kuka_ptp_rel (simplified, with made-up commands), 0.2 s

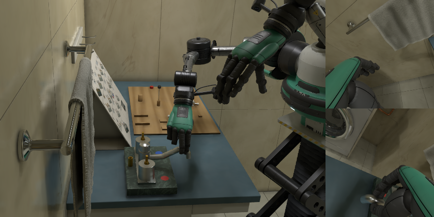R joints 89 50 -85 106 83 -52 -1, 517 -75 104, 0 -1 -100, 54 84 -1, 12, tips 15 28 124, 22 54 125, 8 55 125, -9 40 63, -21 39 57. L joints 99 40 -45 93 62 -108 37, 560 206 402, 0 0 -100, -100 0 0, 96, tips 15 12 123, 21 -106 124, 4 -106 125, -13 -107 122, -28 -104 102. Torso joints 212. Base. Camera 1053 780 669, -43 -81 -39, -89 45 5

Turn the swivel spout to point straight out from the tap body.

R: PTP_REL {A1 -0.16, A2 0.29, A3 0.31, A4 -0.15, A5 1.32, A6 -0.19, A7 -2.20}
R: GRIP(0.0)
R: SET_ring({ring_x -0.5, ring_y 0.0, ring_z -1.5})
R: SET_little({little_x 0.0, little_y 0.5, little_z -0.9})
